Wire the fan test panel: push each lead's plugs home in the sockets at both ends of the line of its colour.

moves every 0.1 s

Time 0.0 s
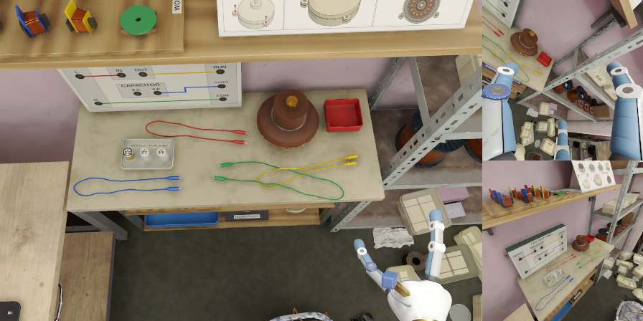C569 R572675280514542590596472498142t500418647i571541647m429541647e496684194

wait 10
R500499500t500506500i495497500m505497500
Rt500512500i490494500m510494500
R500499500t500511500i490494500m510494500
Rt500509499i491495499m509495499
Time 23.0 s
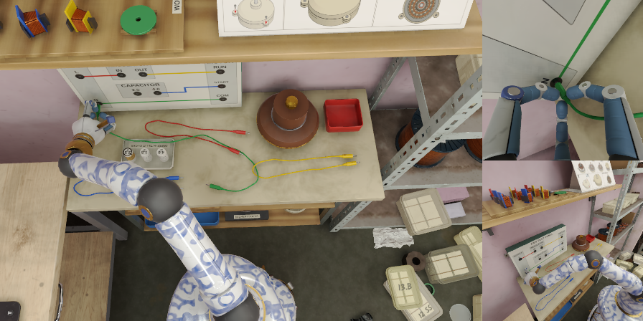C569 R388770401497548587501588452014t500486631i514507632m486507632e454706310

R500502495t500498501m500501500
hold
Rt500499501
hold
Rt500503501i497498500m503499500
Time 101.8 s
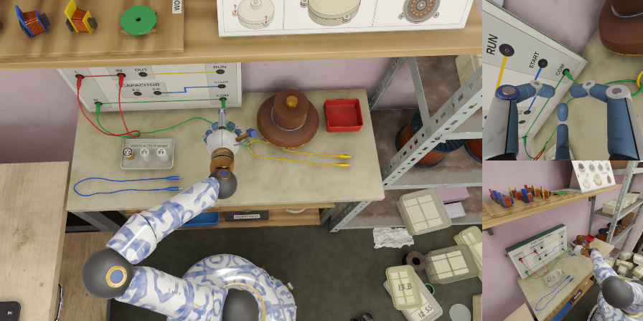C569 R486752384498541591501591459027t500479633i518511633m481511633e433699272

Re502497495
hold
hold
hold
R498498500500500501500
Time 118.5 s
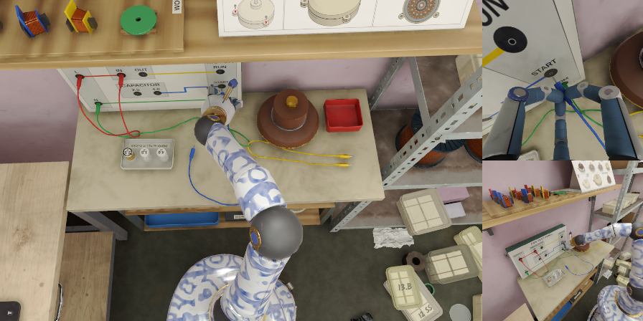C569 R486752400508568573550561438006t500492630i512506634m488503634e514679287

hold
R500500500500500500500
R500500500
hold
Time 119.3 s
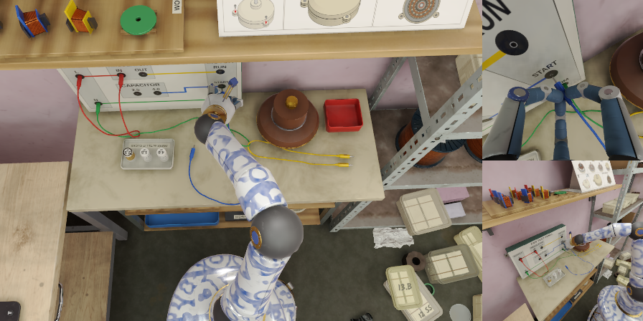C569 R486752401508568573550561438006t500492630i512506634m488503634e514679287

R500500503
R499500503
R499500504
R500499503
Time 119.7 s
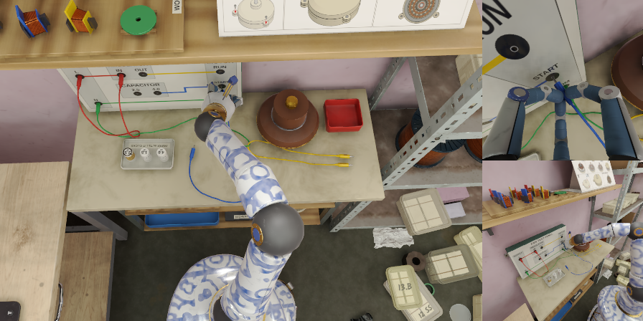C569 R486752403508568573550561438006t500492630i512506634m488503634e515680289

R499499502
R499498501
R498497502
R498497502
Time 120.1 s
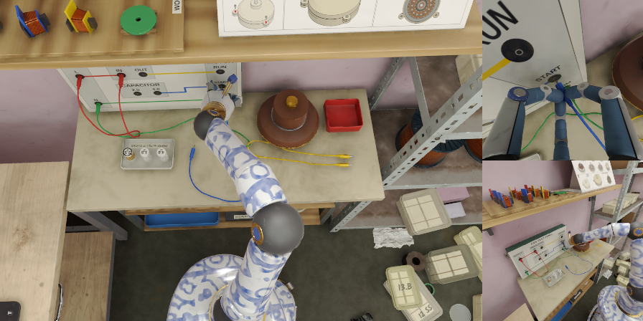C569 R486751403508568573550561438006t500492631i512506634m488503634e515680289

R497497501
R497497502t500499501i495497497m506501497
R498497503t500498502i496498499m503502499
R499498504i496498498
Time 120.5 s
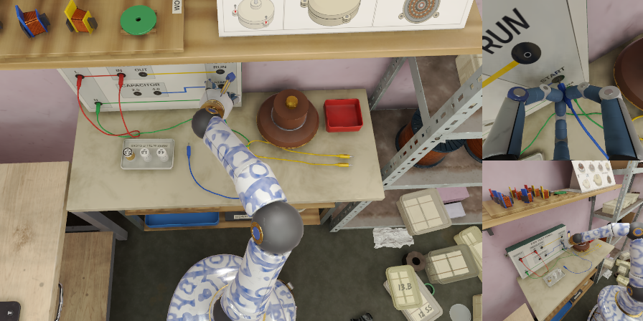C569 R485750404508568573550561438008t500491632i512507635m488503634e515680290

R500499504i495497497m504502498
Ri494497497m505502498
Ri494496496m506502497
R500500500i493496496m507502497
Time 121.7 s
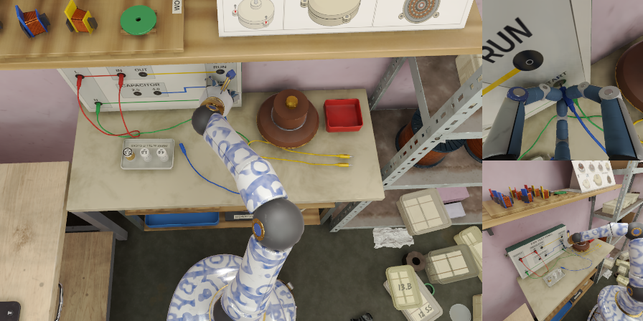C569 R485750406508568573550561438009t500490633i513507635m489506634e515681292

Ri487493491m512501494
Ri487492490
Ri486492490
Ri485492489m513500494
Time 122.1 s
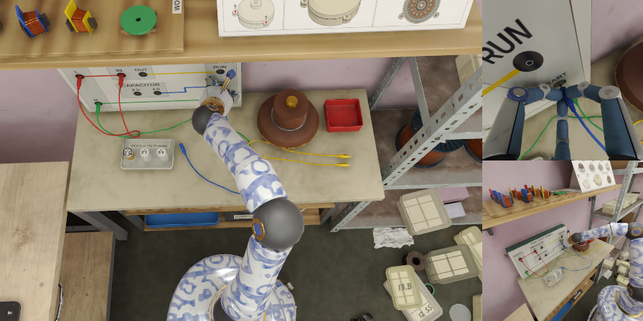C569 R485750406508568573550561438008t500490633i513506635m489506634e515681292

Ri484492488m513500493
hold
Ri483492487m514500493
R499500503m514500492
R499499505i482491486
R499499506i481491485m515499492
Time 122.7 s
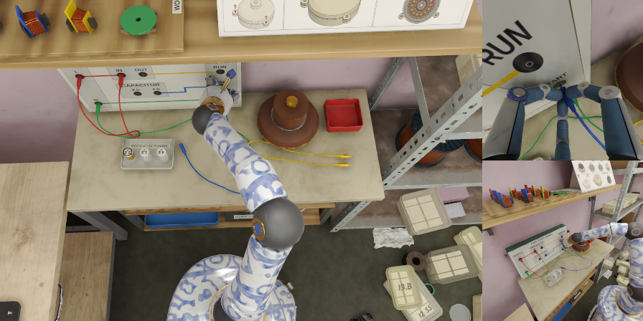C569 R485750406508568573550561438008t500491632i513506635m489506634e515682292

R498500506t500499500
R499500506i480491484m515499491
R499501506i480490483m516498490
Rt500497502
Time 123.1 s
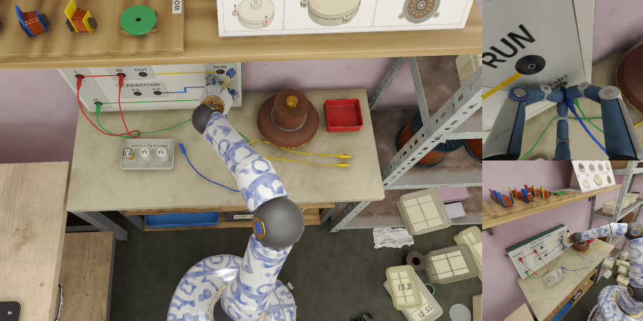C569 R485750406508568573550561438007t500492631i513507635m489506634e515682293

Rt500496503i479489482m517498490
hold
Rt500495503i478489481m518498489
R500501502i478489480m518497489
Ri477489480
Rt500495503i477489479m519498488
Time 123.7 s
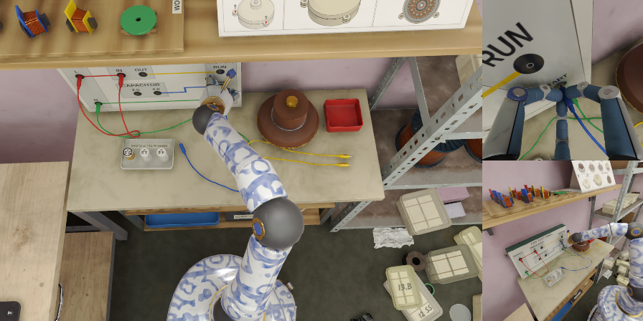C569 R485750406508568573550561438008t500491632i513506635m489505634e515682292

Rt500495503i476490478
R499500503
R500500501500500500500i475490477m520498487
hold
Rt500495503i474490476m521499487
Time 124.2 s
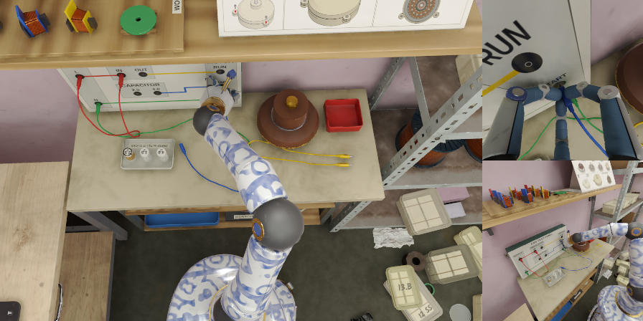C569 R485750406508567574550561439008t500489633i512505634m489504633e515681292

hold
Rt500495503i475491476m520501487
Rt500489502i480494477m516504488
Rt500488502i480495477m515505488
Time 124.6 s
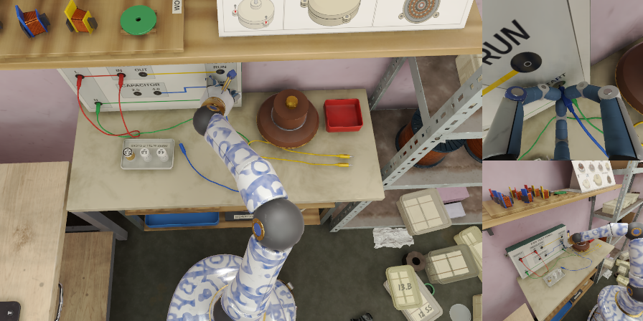C569 R485750406508567574550561439009t500488632i512505633m488504633e515681292

Rt500487502i481495478m514506488
Rt500487503i481496480m514506489
Rt500488504i482495482
Rt500489504i483496484m513503493
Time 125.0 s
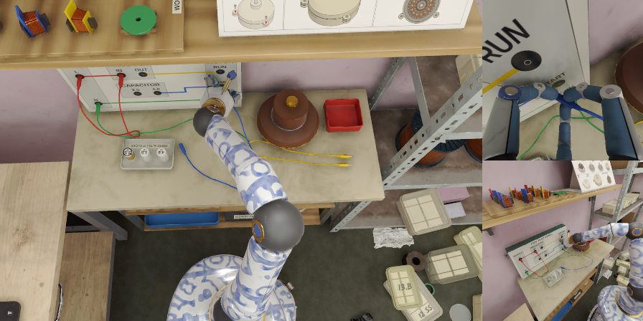C569 R485750405508567574550561439013t500484631i510502627m490513628e515681291

R499500503503500501500i484498486m512501494
R499501502509499501500t500490505i488502491m511498495
R500501498513499502500t500490505i495507501m508494495
R501502494514499502500i500509507m507492496
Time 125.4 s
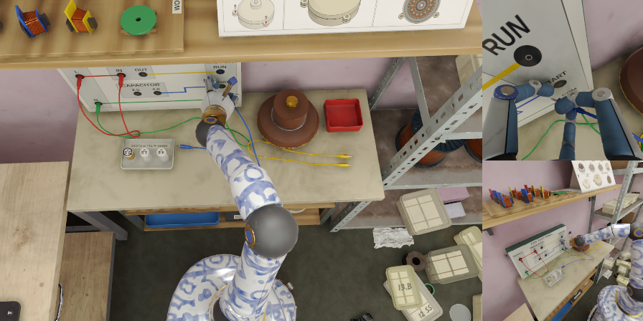C569 R485750405506556582550570449016t500475635i498499615m493520630e512679288

R502503490514498502500t500497502i503510510m505490496
R502503488515498503500t500507498i506512511m505489495
R500501492511498503500t500509497i509513512m504487495
Rt500508497i511514512m504486494
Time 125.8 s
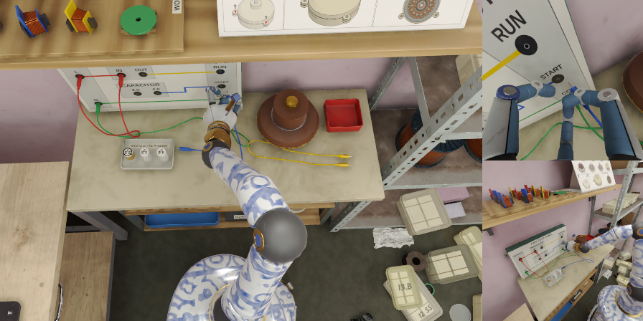C569 R486751401503542591549579462013t500479634i503506624m493514630e516679285

R499499500i509508509m498493499
Ri506502505m494498503
Ri505496502m492500504
hold
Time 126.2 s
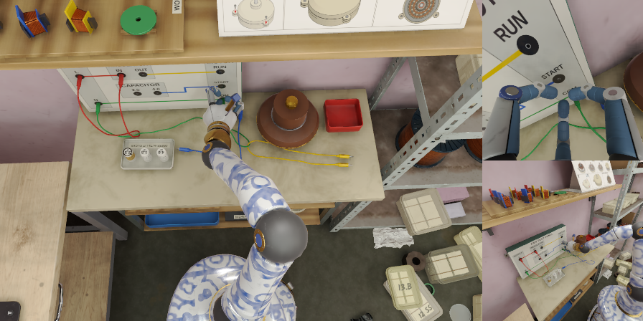C569 R486751401502542591549579463016t500483633i513511633m489508631e516679285

Rt500505500i498495500m501497502
Rt500506500i496497500m503498501
Rm504498500
Rt500501499i499499499m502499499
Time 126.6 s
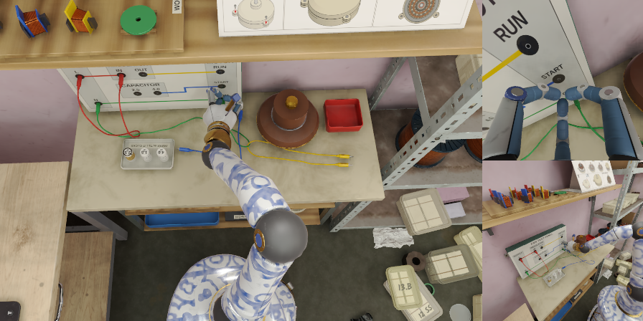C569 R486751401502542591549579463008t500488633i511506632m490506633e516679285

Rt500504497i495497496m506497496
Rt500502500i498499500m501499500
Rt500503499i496497498m504497498
Rt500498502i502501502m498501502
R500500501t500499501i501500501
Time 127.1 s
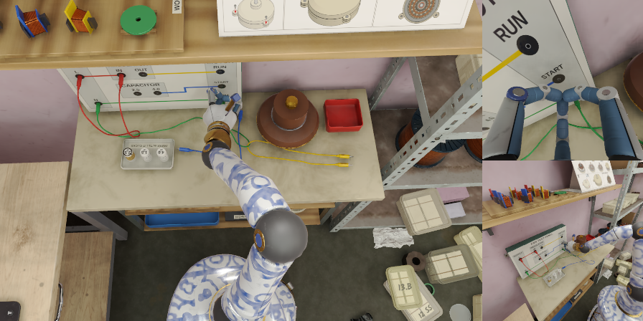C569 R486751401502542591549579463002t500491632i508504631m493504631e516679285

R500500503
R500500506i500500501
R499500507
R499500507
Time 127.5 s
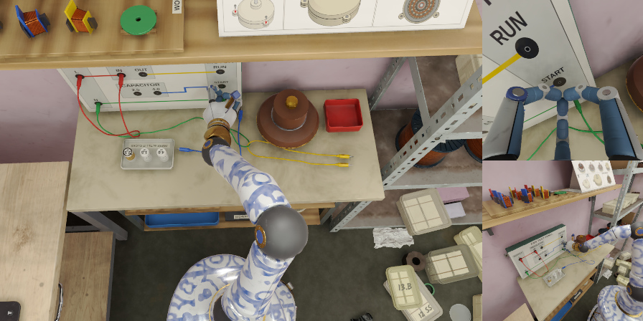C569 R486751404502542591549579462005t500490633i509505632m491505632e516680287

R500500507
R500499507501500500500
R500499507
R499500506
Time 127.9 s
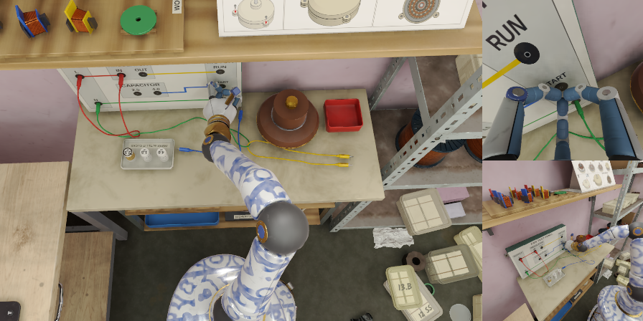C569 R486751407502541591549579463004t500490633i509505633m491505633e517681289

hold
R500499499
R501499493
R501500489
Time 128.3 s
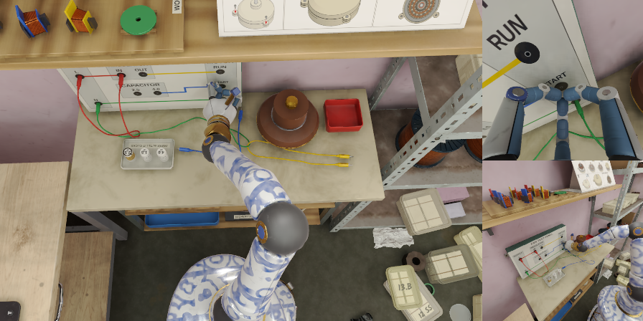C569 R486751406502541591549579463004t500490633i509505633m491505633e517681289

R500500492
R500500497
hold
hold
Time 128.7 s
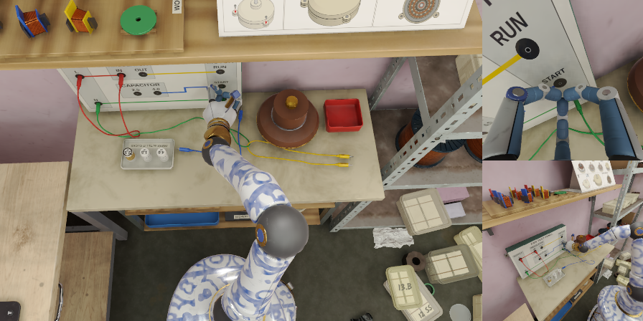C569 R486751404502541591549579463004t500490633i509505633m491505633e517680288

R502498489498501501500t500499500i501501500m499501500
R503498479496502502500t500493500i506504500m494504500
R505501476492505504500t500492500i507504500m493504500
R508505480488508506500
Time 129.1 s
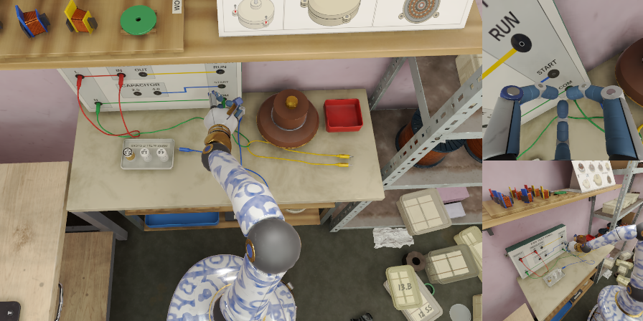C569 R487751396505548587543578455017t500483633i514508632m486508632e512676281

R509508484487510508500
R509510486487511509500
R509512488487511509500
R509514489487511510500
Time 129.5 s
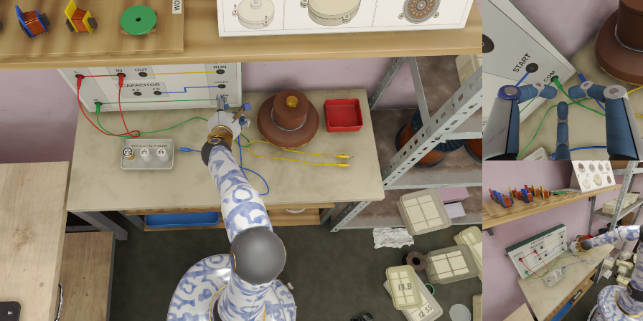C569 R491755391509563577525573437021t500482632i516509633m484509633e505673276

R509515491488511510500
R509516493489512510500
R508516495489512511500
R508516496490512511500
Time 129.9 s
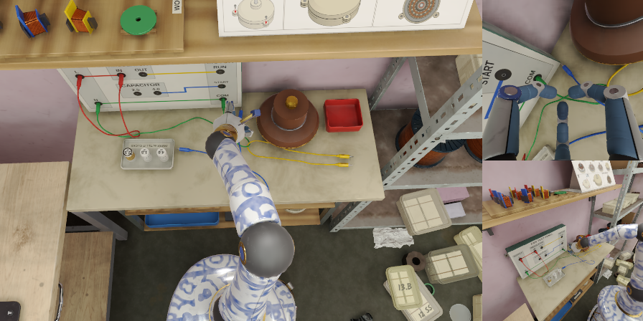C569 R494762388510576565502565424021t500482632i516509633m484509633e509675279

R507515497491510509500
R505513498493508507500
R504511500496505505500
R503511502498503503500e509506509
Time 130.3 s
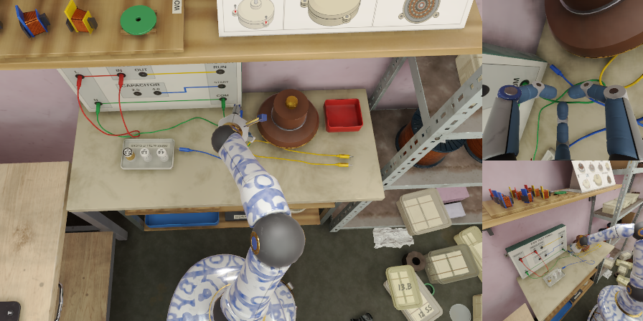C569 R496767387509581558489558419021t500482632i516509633m484509633e514677283

R501507502499502501500
hold
hold
hold
hold
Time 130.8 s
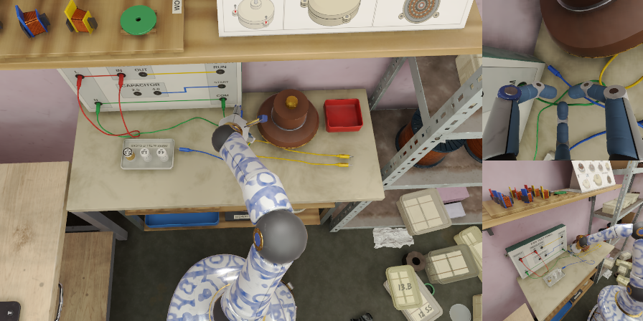C569 R497769387509582557487557419021t500482632i516509633m484509633e516679285

R501500507
R503501516
R504505524500501500500
R504509525500502500500
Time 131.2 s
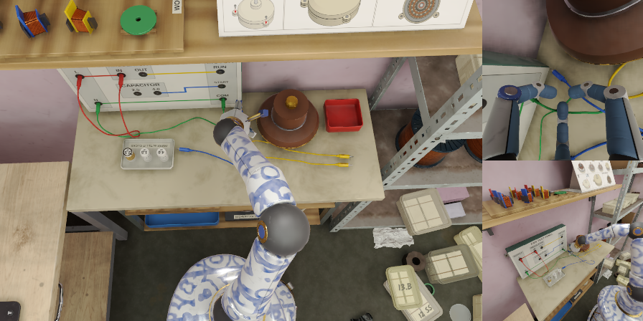C569 R498770393509582556487557419021t500482632i516509633m484509633e518682290

R502507517
hold
hold
hold
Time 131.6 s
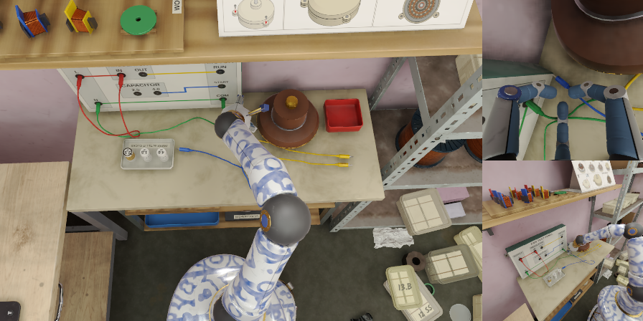C569 R498772397510582556486557419021t500482632i516509633m484509633e519684294

hold
hold
hold
hold
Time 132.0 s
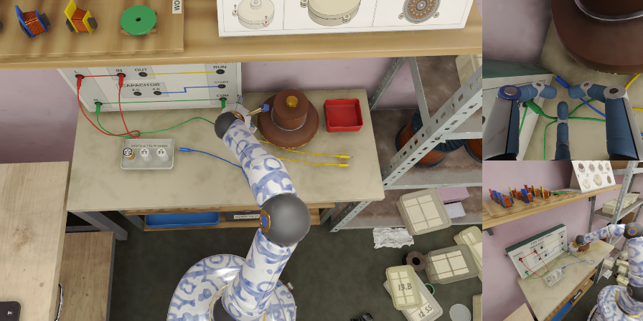C569 R498772397510582556486557419021t500482632i516509633m484509633e519684294

R500501501
R500503503
R501504504
R501504504500501500500
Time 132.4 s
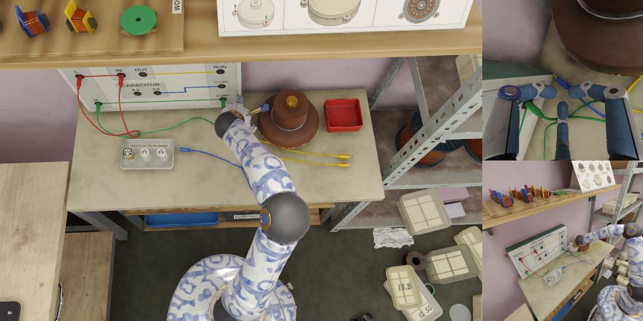C569 R498773398510582556486557419021t500482632i516509633m484509633e519685295

R501504504
R500505504
R500505504m500499500
R501505503
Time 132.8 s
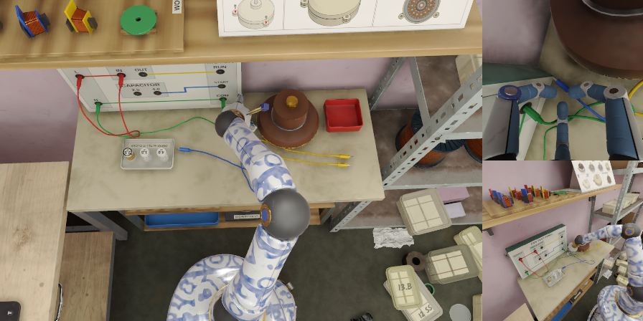C569 R499775400510582556485557419021t500482633i516509633m484509633e519686297

R501504504
R501504504
R500505503
R500506502m500501500
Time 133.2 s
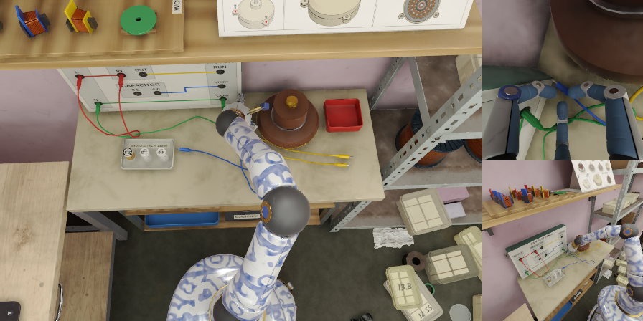C569 R499777401510582556485557419020t500481633i516509633m484508632e520687299

R500506502
R500505502
R500505502
R501506501
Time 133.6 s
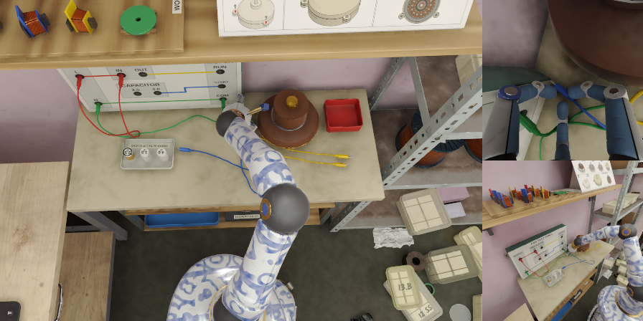C569 R499779402510582556485557419021t500481633i516509633m484509632e520688301

R501506501
R500506501
R500506501
R500505501m500501501
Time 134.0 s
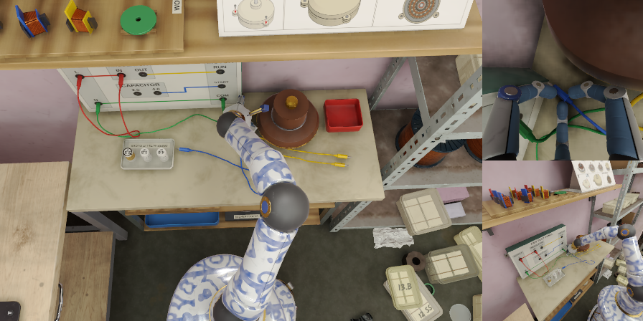C569 R499781402510582556485557419020t500481633i516509633m484508632e520689302

R500503500
Ri500501500m500502501
Rm500503501
hold
Rm500504501
Ri500502501
hold
Rm499505501
R500503501t500505500i495499500m504500500
R500504501m504499500
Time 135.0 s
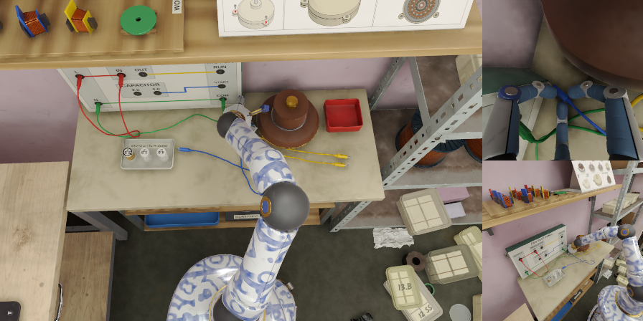C569 R499782402510582556485557419019t500482633i516508633m484508632e520690302

Rt500505500i495498500
R500504501t500504500i495498500m504499500
Rt500499500i499501500m501501500
Rt500503498i496498497m505499497
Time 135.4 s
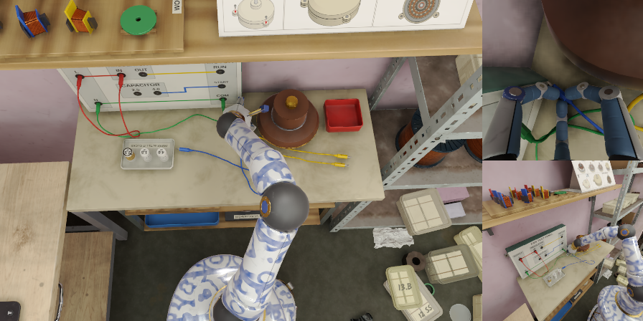C569 R499782402510582556485557419011t500486633i512506633m487506633e520689302

Ri495498496
Rt500504498m506499497
Ri494498496m506498497
R500498500t500503499i493498496m507498496
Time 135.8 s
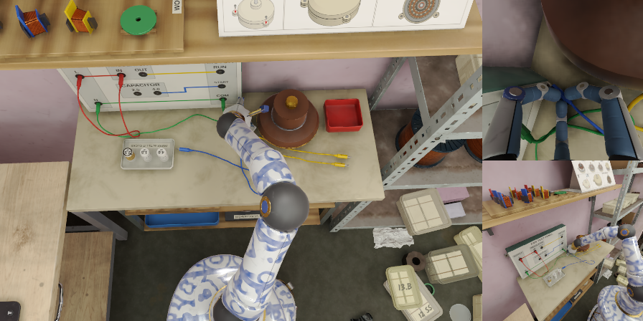C569 R499782402510582556485557419009t500488630i512505632m487505632e520690302

R500487499
R499476497502499497500t500503499i492497495m508497495
R498468492503496494500t500503499i492496495m509497495
R497467487505493491500t500504498i491496494m509496494
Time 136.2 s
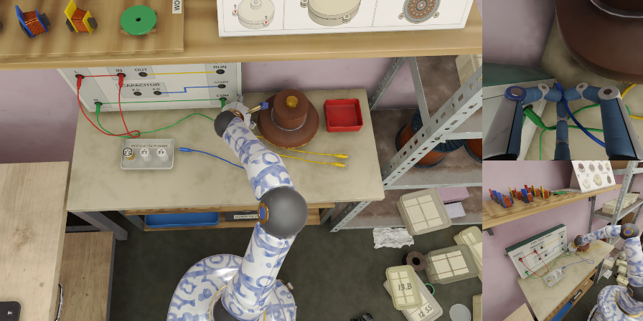C569 R499773401512581558489559420007t500489630i510505632m489506632e518685297

R496469484507491489500t500505498m510495494
R492473484508490487500t500505497i490495493m510495493
R489474486508490486500
R485474488509490487500t500505497i490495492
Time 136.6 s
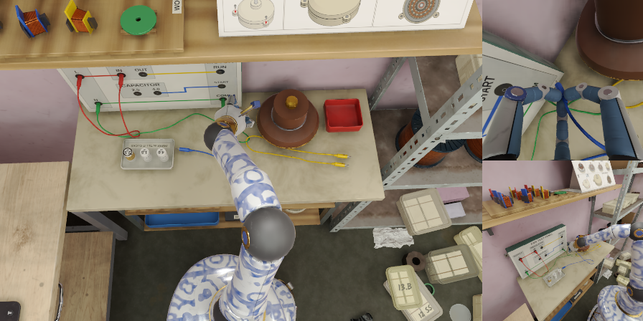C569 R495761395517571568511567427007t500489631i510505632m489506632e509677285

R483474491509490487500
R482478497508492488500
R483485505506495491500e496500501
R486492510504497496500
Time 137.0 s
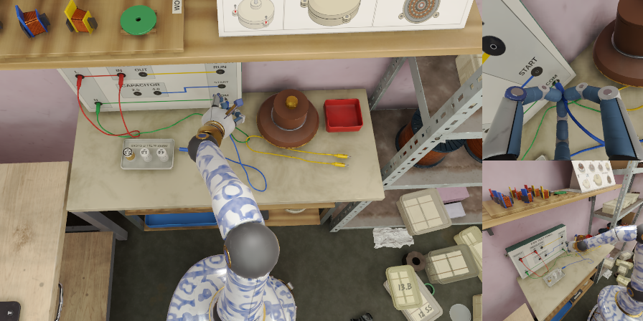C569 R488752393520560577531571437007t500489631i510505632m489506632e503674279

R493498512
R497500508
R499501504500500500500
hold
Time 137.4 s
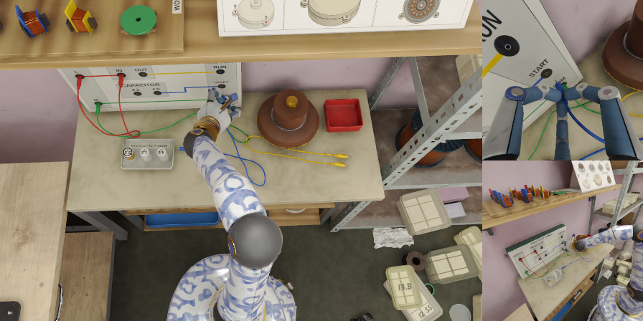C569 R486751397519559579532572438007t500489631i510505632m489506632e504675283

hold
hold
hold
R501499501503499500500
R500498502506498500500
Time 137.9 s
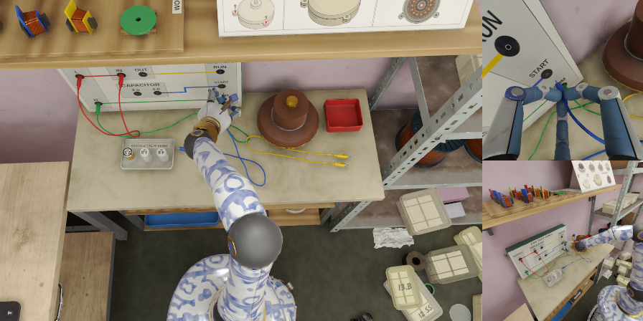C569 R486751397519557580533573441007t500489631i510505632m489506632e504675283

R500498502507497500500
R499498502507497501500
R500498502508497501500
R499498503508497501500
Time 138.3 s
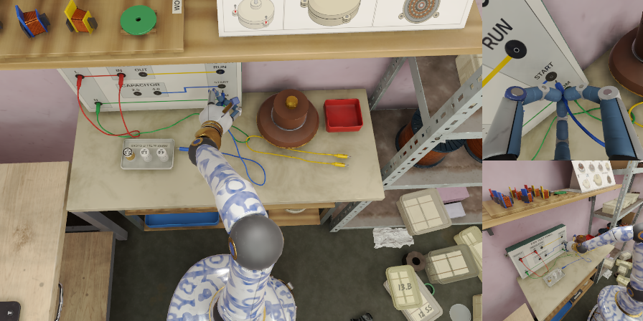C569 R486750398515548586535579450007t500489631i510505632m489506632e505675282

R499498503507497501500
R500499502506497501500
R500499501505498500500
hold
